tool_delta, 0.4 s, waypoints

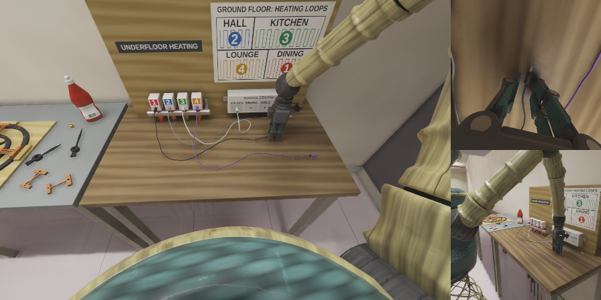R 221 566 586, 0 100 -1, -8 -1 -100, 28. Base. Head -12 49. Camera 595, 0 76 65, 100 0 0

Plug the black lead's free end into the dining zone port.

R501499510500500498500 B500500500 E501500
